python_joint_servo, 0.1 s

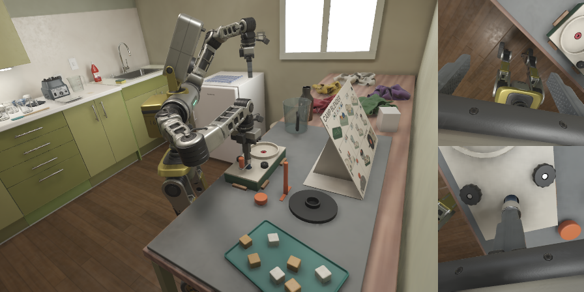R joints 94 63 -85 126 -84 95 4, 347 -231 1064, 1 0 -100, 86 -50 0, 0. L joints 151 30 -118 90 -40 99 -129, 375 146 1311, 0 0 -100, 0 -100 0, 110. Torso joints 477. Base. Camera 384 -1108 1589, -15 87 -47, 99 10 -12
right.servo_j([1.638, 1.104, -1.488, 2.206, -1.465, 1.663, 0.066])
right.gripper.move(0.000)
left.servo_j([2.632, 0.524, -2.055, 1.569, -0.699, 1.731, -2.254])
left.gripper.move(0.110)
torso.move(0.477)
base.move(0.000, 0.000, 0.000)

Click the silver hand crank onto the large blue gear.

right.servo_j([1.606, 1.105, -1.509, 2.203, -1.499, 1.634, 0.058])
left.servo_j([2.625, 0.516, -2.056, 1.556, -0.700, 1.734, -2.259])
torso.move(0.476)
